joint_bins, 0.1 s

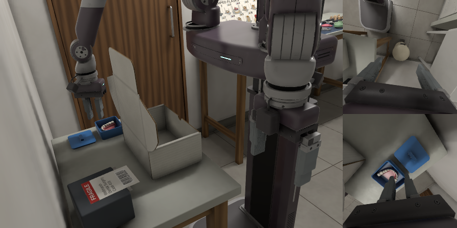R joints 5 41 40 73 4 26 112, 482 -220 924, 2 3 -100, 85 -53 0, 26. L joints 43 17 30 117 -1 16 -42, 275 389 1022, -1 0 -100, 0 100 0, 94. Torso joints 840. Base. Camera 613 675 1346, -38 -81 -46, -88 46 -8

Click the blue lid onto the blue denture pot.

128 135 123 119 131 136 101 71 128 128 128 128 128 128 128 255 128 128 128 128
